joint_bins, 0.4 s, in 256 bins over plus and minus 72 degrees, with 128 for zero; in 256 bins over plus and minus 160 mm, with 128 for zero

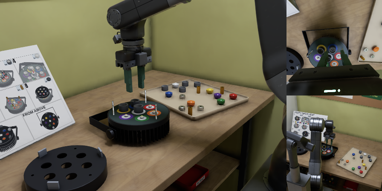R joints -15 30 81 0 70 20, 552 65 136, 0 -1 -100, -9 -100 1, 40. Torso joints 401. Base. Camera -49 677 414, 64 -69 -34, -74 -67 -4

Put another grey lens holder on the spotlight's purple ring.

145 133 117 128 134 108 94 128 128 128 128
